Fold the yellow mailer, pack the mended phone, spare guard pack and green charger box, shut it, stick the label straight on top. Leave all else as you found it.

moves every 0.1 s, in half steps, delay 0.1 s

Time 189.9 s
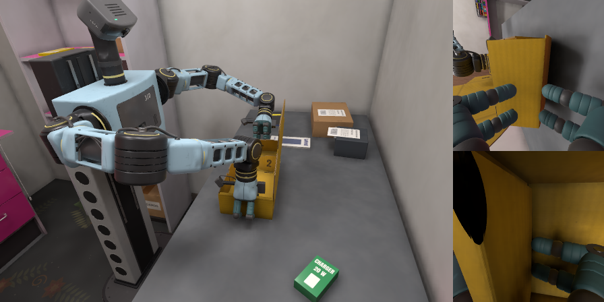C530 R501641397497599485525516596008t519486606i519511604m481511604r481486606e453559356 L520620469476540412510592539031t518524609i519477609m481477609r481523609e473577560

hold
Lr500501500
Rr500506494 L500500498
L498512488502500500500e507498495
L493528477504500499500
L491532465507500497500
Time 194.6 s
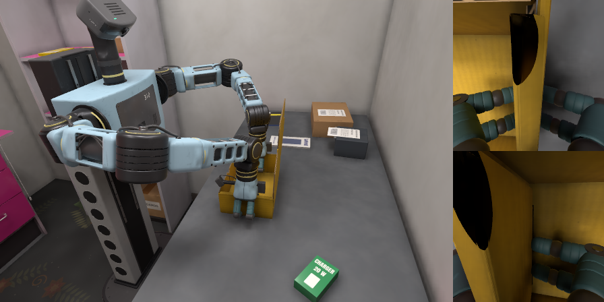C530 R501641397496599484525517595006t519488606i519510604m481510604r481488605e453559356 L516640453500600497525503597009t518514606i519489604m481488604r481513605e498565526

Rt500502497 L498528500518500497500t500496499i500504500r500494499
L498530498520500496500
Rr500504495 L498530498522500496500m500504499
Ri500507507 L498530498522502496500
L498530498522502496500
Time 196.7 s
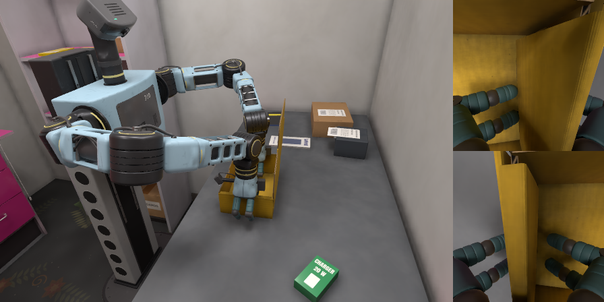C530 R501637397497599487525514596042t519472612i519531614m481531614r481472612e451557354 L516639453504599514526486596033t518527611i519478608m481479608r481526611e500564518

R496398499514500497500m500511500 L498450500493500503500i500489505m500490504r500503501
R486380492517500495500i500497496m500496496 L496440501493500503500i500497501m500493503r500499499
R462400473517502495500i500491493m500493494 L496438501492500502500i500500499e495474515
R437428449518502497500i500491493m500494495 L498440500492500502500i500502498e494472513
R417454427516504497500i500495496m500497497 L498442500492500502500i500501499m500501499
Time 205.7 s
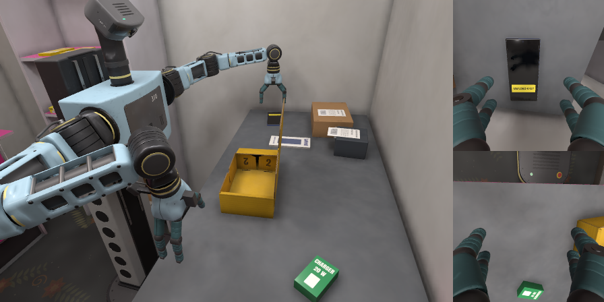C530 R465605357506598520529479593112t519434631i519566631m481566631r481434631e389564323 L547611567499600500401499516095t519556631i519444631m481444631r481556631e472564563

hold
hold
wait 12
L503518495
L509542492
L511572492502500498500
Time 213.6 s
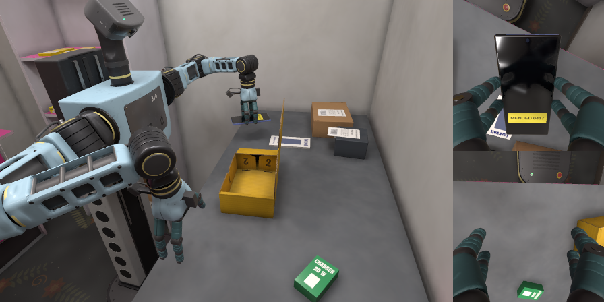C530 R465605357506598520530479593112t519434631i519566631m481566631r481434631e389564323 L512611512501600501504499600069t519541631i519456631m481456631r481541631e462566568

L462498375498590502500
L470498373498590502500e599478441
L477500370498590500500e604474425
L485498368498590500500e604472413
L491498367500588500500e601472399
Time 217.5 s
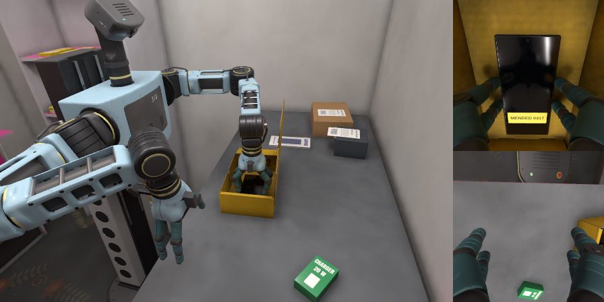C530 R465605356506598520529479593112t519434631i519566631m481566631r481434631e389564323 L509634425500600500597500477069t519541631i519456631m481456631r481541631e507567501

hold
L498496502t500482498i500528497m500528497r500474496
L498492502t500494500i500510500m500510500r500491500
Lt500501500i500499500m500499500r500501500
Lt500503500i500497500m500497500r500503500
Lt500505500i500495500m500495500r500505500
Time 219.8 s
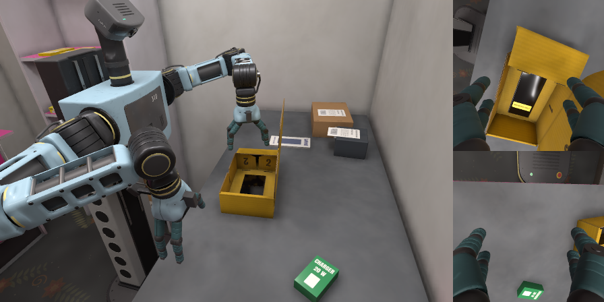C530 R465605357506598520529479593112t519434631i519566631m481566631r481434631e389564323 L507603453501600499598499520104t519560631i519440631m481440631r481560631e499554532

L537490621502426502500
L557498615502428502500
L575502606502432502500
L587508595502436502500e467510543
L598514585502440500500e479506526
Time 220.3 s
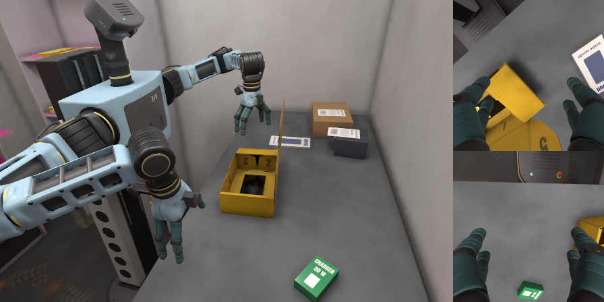C530 R465605357506598520529479593112t519434631i519566631m481566631r481434631e389564323 L518601477500600500575500566104t519560631i519440631m481440631r481560631e489558548

L609522581502446500500
L621528579502450498500
L627534578502454498500
L624540576502456498500
L608552567502460498500
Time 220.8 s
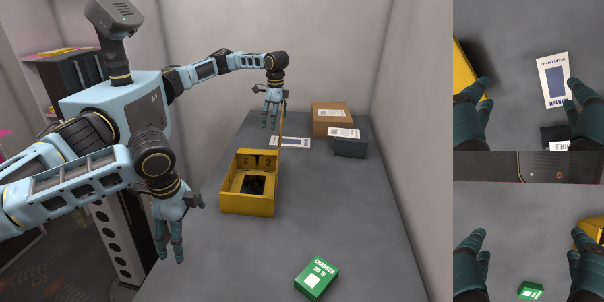C530 R465605357506598520529479593112t519434631i519566631m481566631r481434631e389564323 L539605492499600500548501588104t519560631i519440631m481440631r481560631e489559549

L588566555502466498500
L558590536502478498500
L530602519e510528488
L512582508e503520495
Le502510498
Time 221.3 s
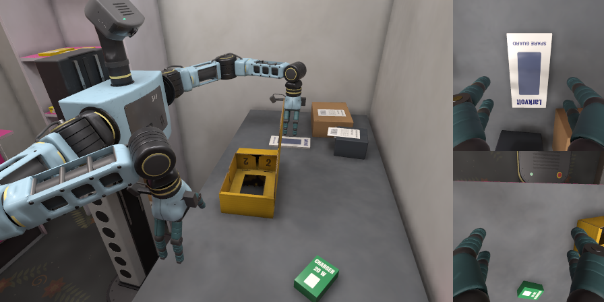C530 R465605357506598520529479593112t519434631i519566631m481566631r481434631e389564323 L557620502499600500528501596104t519560631i519440631m481440631r481560631e493564544

hold
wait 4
L498500500
hold
hold
L493522497
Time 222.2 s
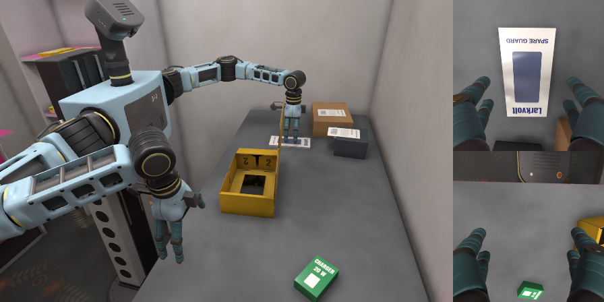C530 R465605357506598520529479593112t519434631i519566631m481566631r481434631e389564323 L557626503500600500528500596104t519560631i519440631m481440631r481560631e493565544

L491544496
L491556498
L494550499
L496532501
L498514500500500498500
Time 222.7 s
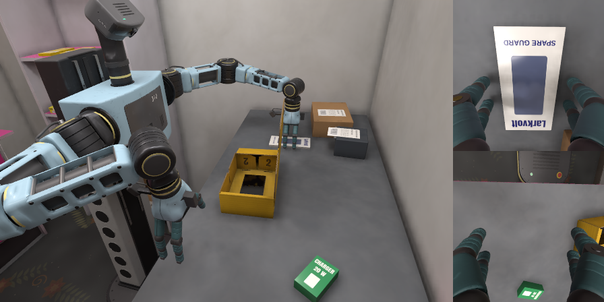C530 R465605357506598520529479593112t519434631i519566631m481566631r481434631e389564323 L556635502499600500528500596104t519560631i519440631m481440631r481560631e493568544

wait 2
Lr500499500
hold
Lm500501500
Lt500500501
Lt500494500i500506500m500505500r500494500
Lm500506500
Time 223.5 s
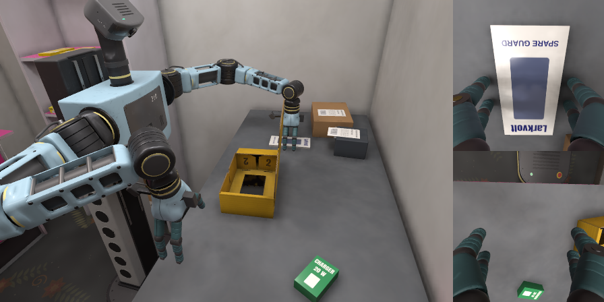C530 R465605356506598520529479593112t519434631i519566631m481566631r481434631e389564323 L556636502500600500528500596103t519560631i519440631m481440631r481560631e493568544

Lr500494500
Lt500494501i500507501m500506501r500494501
Lt500493501i500507501m500507501r500493501
Li500507501
Lt500494500i500507500m500506500r500494500
Lt500494500m500506500r500494500
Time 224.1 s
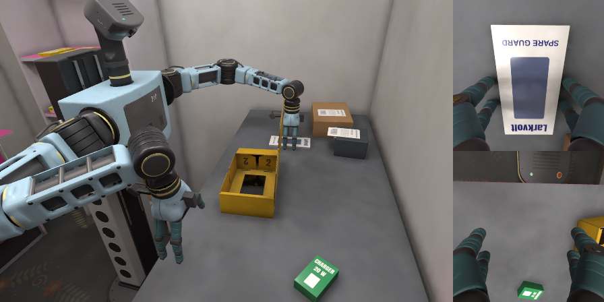C530 R465605356506598520529479593112t519434631i519566631m481566631r481434631e389564323 L556635502500600500528500596091t519553631i519446631m481446631r481553631e493568544

Lt500494500i500507500m500506500
Lt500494501i500507501m500507501r500494501
Lt500493501i500507501m500507501r500494501
Li500507501
Lt500499500i500502500m500501500r500499500
Lt500495501i500508501m500508501r500493501
Lt500490501i500516501m500515501r500486501
Lt500486500i500521500m500521500r500480500
L498502502
L498494502m500519500
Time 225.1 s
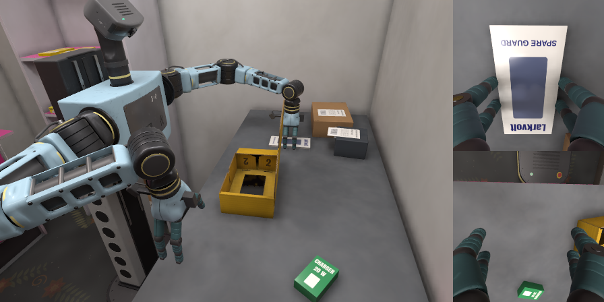C530 R465605356507598520529479593112t519434631i519566631m481566631r481434631e389564323 L556635502501600500528500596078t519546631i519452631m481452631r481547631e493568544

L494464499
L489420494500502500500
L477388488500506500500e492464510
L463384478500510500500e488460512
L441404468500520500500
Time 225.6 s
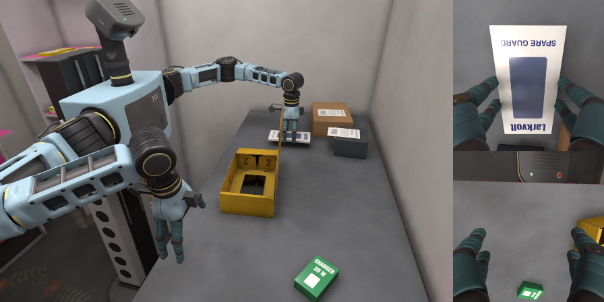C530 R465605357506598520529479593112t519434631i519566631m481566631r481434631e389564323 L555625501501600500529500596077t519546631i519453631m481453631r481546631e492565546

L416432455500534502500
L393460443500546502500
L376480434500554502500
L370494427500558502500
L374498424500560502500
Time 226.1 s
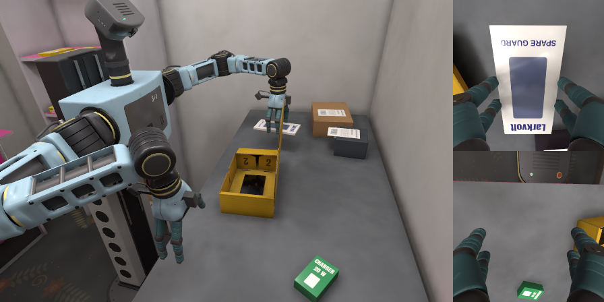C530 R465605357506598520529479593112t519434631i519566631m481566631r481434631e389564323 L535611490501600500555499583077t519546631i519453631m481453631r481546631e488561551

L383500420500562502500
L394500412498564502500e526486467
L408500401499568504500
L425500392501572504500
L445500384500574502500
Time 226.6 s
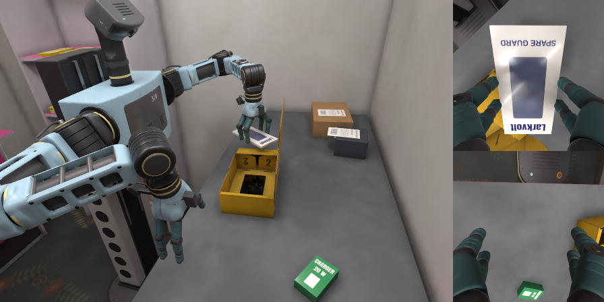C530 R465605357506598520530479593112t519434631i519566631m481566631r481434631e389564323 L514611473501600500584499554077t519546631i519453631m481453631r481546631e491559546

L464500376498574502500
L481500365498570502500
L494500352498566500500e546494357
L502504351498560500500e533494353
L506508358498556500500e520500358
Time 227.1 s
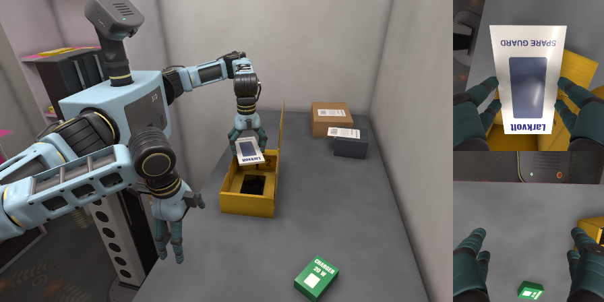C530 R465605356506598520530479593112t519434631i519566631m481566631r481434631e389564323 L508611443500600501600500500077t519546631i519453631m481453631r481546631e505557516

L505510389498544498500e508504393
L502506435498528498500
hold
hold
hold
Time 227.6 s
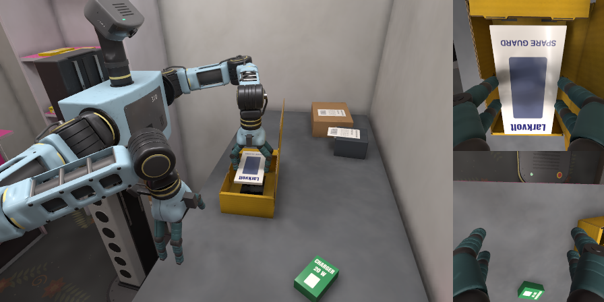C530 R465605356506598520530479593112t519434631i519566631m481566631r481434631e389564323 L509612425500600501597500476077t519546631i519453631m481453631r481546631e506557502

hold
L500514500
L500530502
L498556502
L498574502
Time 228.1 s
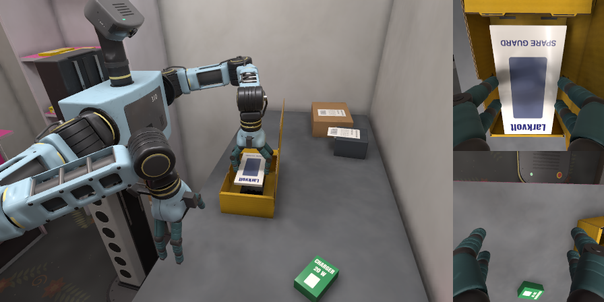C530 R465605356506598520529479593112t519434631i519566631m481566631r481434631e389564323 L509616425500600501597500476077t519546631i519453631m481453631r481546631e506560501

L498576502
L498566502
L498548502
L498536502
L498522502
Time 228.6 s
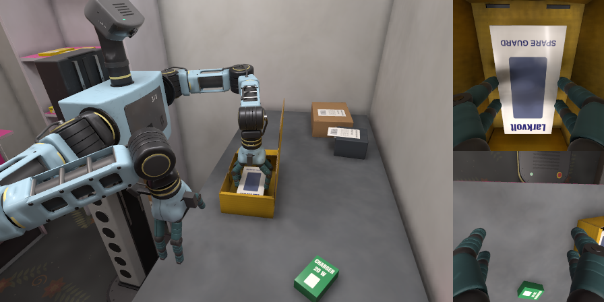C530 R465605356506598520529479593112t519434631i519566631m481566631r481434631e389564323 L509629425500600501597500476077t519546631i519453631m481453631r481546631e507566501

L498514502
hold
hold
hold
hold
hold
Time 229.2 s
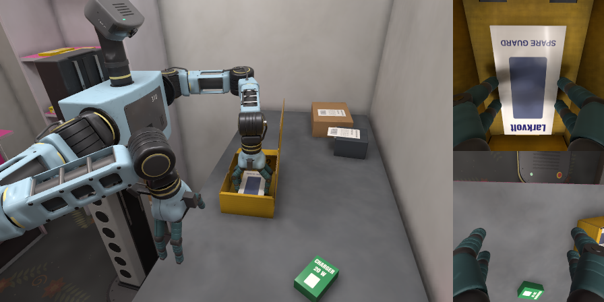C530 R465605356506598520529479593112t519434631i519566631m481566631r481434631e389564323 L509632425500600500597500476077t519546631i519453631m481453631r481546631e507567501

L500496502t500494500i500510500m500509500r500491500
L500494502t499500500i500500499m500501500r500501500
L498492502t500502500i500498500m500498500r500502500
Lt500504500i500496500m500496500r500504500e502492500
Lt500510500i500491500m500491500r500509500
Lm500491500r500509500
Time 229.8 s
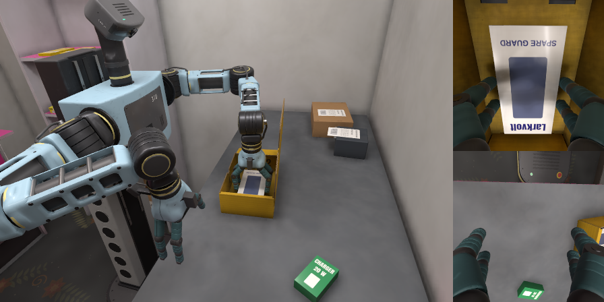C530 R465605356506598520529479593112t519434631i519566631m481566631r481434631e389564323 L509631425500600500597500476088t518551631i519448631m481448631r481551631e507566501

L500500502t500506500i500496500m500495500r500506500
Lt500501500m500499500
hold
hold
Rt500506500i500494500m500495500r500505500 L498502502t500495500i500506501m500505500r500496500
L498506502
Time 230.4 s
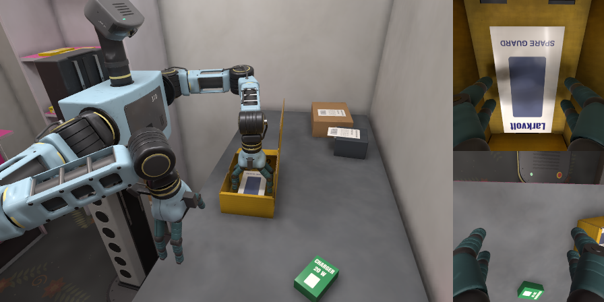C530 R465605356506598520529479593112t519436631i519565631m481565631r481435631e389564323 L509631425500600501597500476095t518556631i519444631m481444631r481556631e507566501

Rt500505500i500495500m500495500r500505500 Lt500495500i500506500m500505500
Rt500505500i500495500m500495500r500505500 Lt500495500i500505500m500505500r500496500
Ri500496500m500495500r500505500 Lt500495500i500504500m500505500r500496500
Rt500502501i500497501m500498501r500503501 L498498502t500495500i500505500m500505500r500496500
Rt500506501i500491502m500492502r500509502 L498494502t500499500i500501500m500505500r500496500
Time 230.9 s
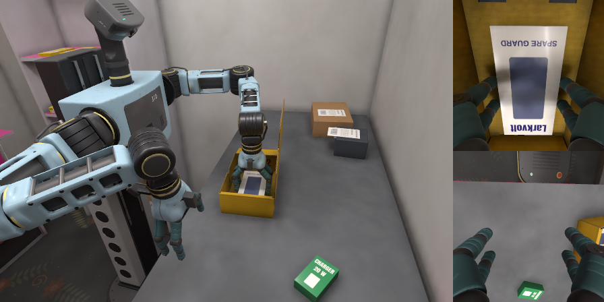C530 R465605356506598520529479593097t519443631i519557631m481557631r481443631e389564323 L509632425500600501597500476081t518549631i519451631m481451631r481550631e507566501

Rt500503501i500496501m500497501r500503501 L498484502m500501500r500496500
Rt500506500i500490501m500490501r500509501 L498458498r500501500
R501498506500496500500t500509501i500486501m500485501r500514501 L495430497t500494501i500508501m500507501r500495501
R515498524498480498500t500496499i500505498m500503498r500497498 L491400498t500490500i500515500m500515500r500488500
R529496545495462497500i500509498m500508498 L491388504t500486500i500520500m500520500r500481500e496450503
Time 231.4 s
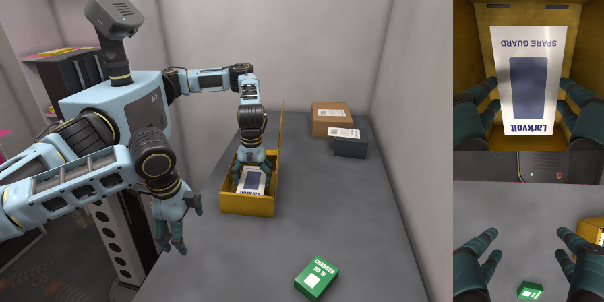C530 R466605357506598520526479594078t519451632i519545633m481546633r481454633e391563323 L508622424500600500597500476079t518548631i519452631m481453631r481548632e506562501

R543496563493448495500r500490498 L497400529e495450529
R548496570491442496500 L505424560t500488500
R548496572491440496500 L516456593
R546494573493440495500 L522478616
R546494571493440495500 L525494630
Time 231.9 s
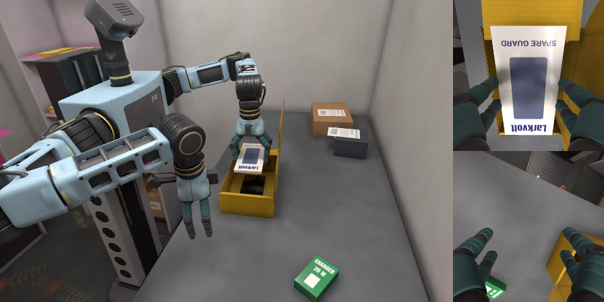C530 R475604371501599515486485598096t519444631i519556631m481556631r481444631e409556323 L510607437501600500597499476077t518547631i519453631m481454631r481547631e505556514

R546496569493440495500 L525500634
R546496569493440495500 L527502633e460510620
R546496569493440495500 L527502633e452510611
R546496569493440495500 L527500633e442510611
R546496569493440493500 L525502634
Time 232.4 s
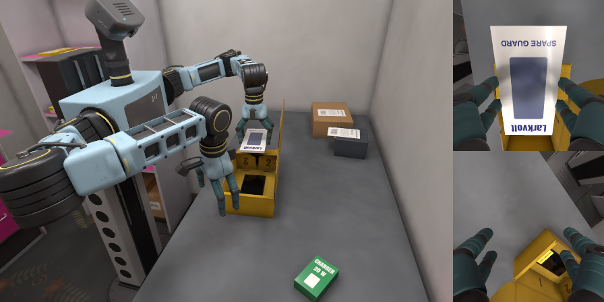C530 R484604384498599510448490585096t519444631i519556631m481556631r481444631e425551328 L515607462500600500597499476077t518547631i519453631m481454631r481547631e499558534

R546496569495440493500 L525506632
R546496569495440495500 L524514628
R546496569493442495500 L522532616
R546496569493442495500 L517552603
R545498567493442493500 L514578587
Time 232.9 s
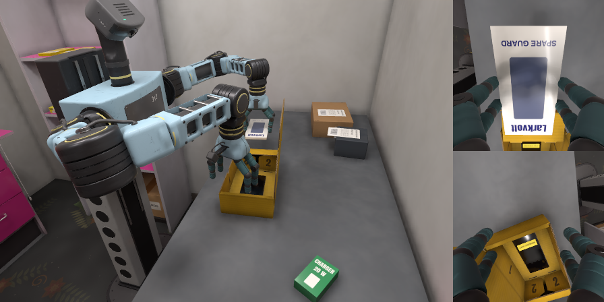C530 R496603400498600504414496550096t519444631i519556631m481556631r481444631e446548341 L521612491500600500597500476077t518547631i519453631m481454631r481547631e481563556

R543504565493444495500 L509594571
R539512566495458495500 L505596556
R533520567497474496500 L502588542
R529528566 L501568524
R526534564 L498548511
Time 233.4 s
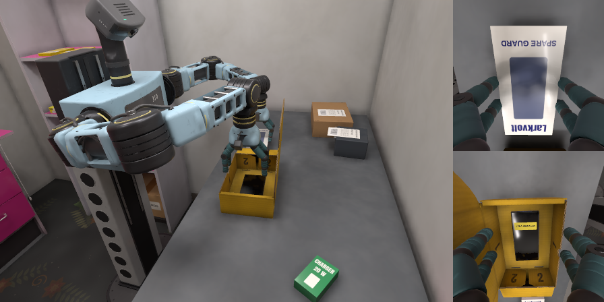C530 R504605413499600499403500524096t519444631i519556631m481556631r481444631e456548352 L523629502500600500597500476077t518547631i519453631m481454631r481547631e475567561

R526538562e537512558 L498530502
R524536561 L498520498
R514526542
hold
hold
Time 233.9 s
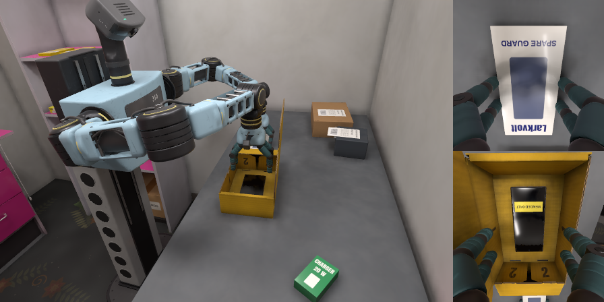C530 R509613426500600499403500524096t519444631i519556631m481556631r481444631e464551364 L523635503500600500597500476077t518547631i519453631m481454631r481547631e475568561

R500500498
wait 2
Lt500490500i500516500m500516500r500485500
Lt500497502i500507502m500507502r500494502
Lt500507502i500497502m500497502r500504502
Lt500515501i500485501m500485501r500515501
Lt500517499i500481499m500481499r500517499
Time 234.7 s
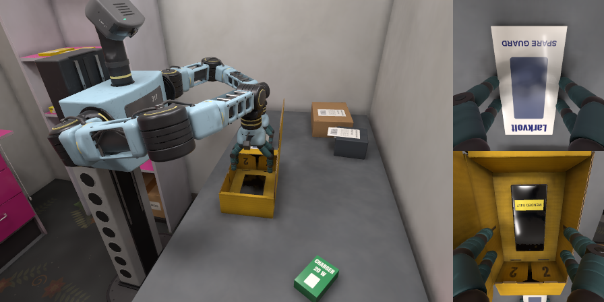C530 R509613426500600500403500524096t519444631i519556631m481556631r481444631e464551364 L523635503500600500597500476083t518551633i519452633m481453633r481551633e475568561

hold
Li500491498m500490498r500508498
Li500495498m500494498r500505498
Li500496499m500495499
R497516494 Li500497499m500497499
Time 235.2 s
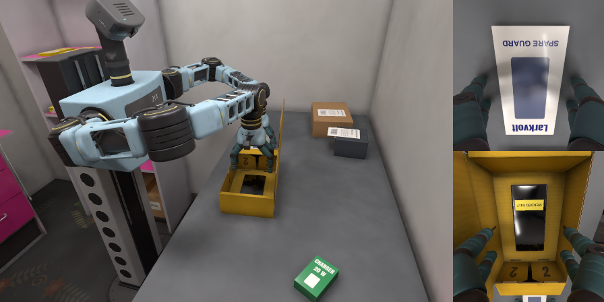C530 R509613426500600500403500524096t519444631i519556631m481556631r481444631e464551364 L523635503500600500597500476112t518566631i519433631m481434631r481567631e475568561

R496548489
R495578487 Li500502500m500501500r500499500
R496592491 Lm500502501r500498501
R497586494
R498568498
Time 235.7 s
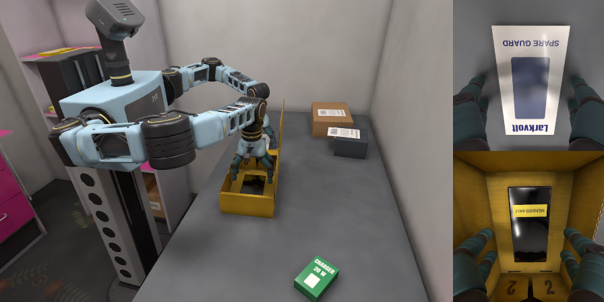C530 R509623424500600500403500524096t519444631i519556631m481556631r481444631e464556363 L523635503500600500597500476112t518566631i519433631m481432631r481567630e475568561

R498552498 Lm500502500
R498538500
R498528498 Lm500502500
Lm500502500
hold
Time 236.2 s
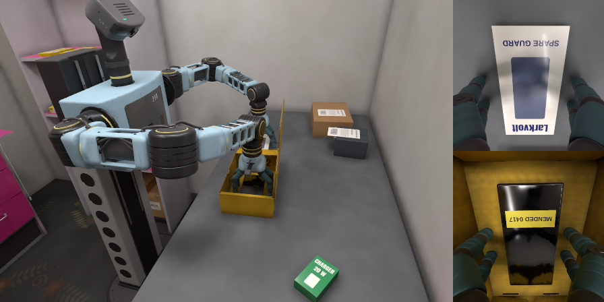C530 R509635424500600500403500524096t519444631i519556631m481556631r481444631e465561364 L523635503500600500597500476112t518566631i519434631m481434631r481567631e475568561

Lm500500501
Lm500499500
Rt500501500
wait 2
Rt500505500i500494500m500495500r500505500 L500472500t500488500i500513500m500512500r500488500
L500446500
Rt500506500m500494500r500506500 L498434498498498502500t500489500i500512500m500512500r500489500
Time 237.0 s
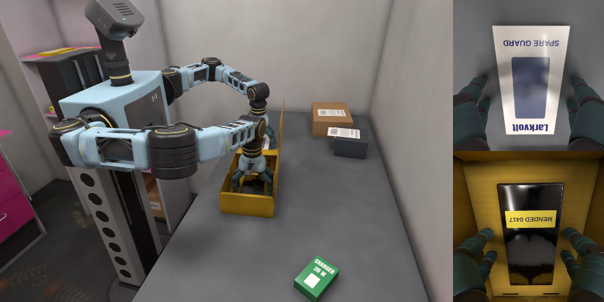C530 R509635424500600500403500524095t519445631i519556630m481556631r481444631e465562364 L523633503500600500597500476104t518560632i519440631m481439632r481561632e474568562

Rt500507501i500493501m500493501r500507501 L497440496497494505500t500490500i500512500m500511500r500490500
Rt500507501i500492501m500492501r500507501 L500452492490482514500t500489499i500512497m500511499r500489500
Rt500507501r500507501 L502460489486468525500t500489495i500512492m500511494r500490497
L503468483482458532500t500489487i500515485m500512488r500490491
R498506498i500493501m500493501r500506501e501504504 L502470479478456537500t500484483i500516484m500517483r500486485e518490486
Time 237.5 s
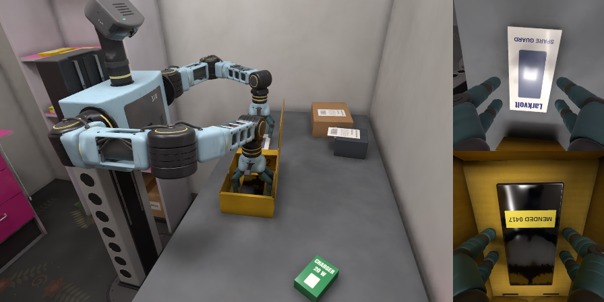C530 R509635424500600500403500524088t519449631i519553630m481553630r481448631e465561364 L523622502491599494599508488068t518542629i519458627m481457629r481545630e476566561

R498498498t500506500i500493501m500493501r500506500e500500500 L502476477478454537500t500487485i500513486m500514485r500485483
R496484499i500498501m500498501r500501500e497492496 L502478479478454537500t500490490i500508491m500511489r500487487
R496454499t500505500e495476495 L502482479478454537500t500497496i500503496m500504495r500492491
R494420499t500506500m500501500 L501484482478454535500t500498498i500502498m500502497r500497496
R489392496t500506500 L499484482478454535500r500498497
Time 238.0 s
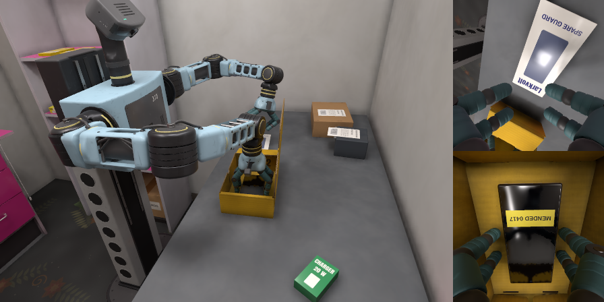C530 R509631424500600500403500524078t519456631i519550631m481550631r481451631e465558363 L523617497471591472592535518036t519526611i519474611m481473612r481527612e478565559

R483386485t500505500 L499484482478454535500t500495498i500507497m500507497r500494498
R476412450t500505500 L499484482478454535500t500499500i500501500m500501500r500499500
R469446410t500505500 L498486480478454537500t500501500i500499500m500499500r500501500
R463476379t500505500 L500486480478454537500
R460492365t500505500 L498486480478454537500
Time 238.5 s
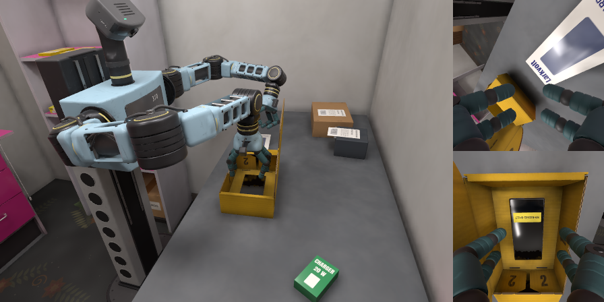C530 R506613417501600500403501524070t519463631i519550631m481550631r481450631e459551356 L523614493463578449572558537032t519524610i519476610m481476610r481524610e477566560

R459500359t500505500 L498486478478454535500
R459502359t500505500 L497486476478454535500
R459504359t500505500 L497488476478454535500
R460510363t500505500e406514434 L495492474478454535500
R461530371t500505500e415522447 L493498473478454535500
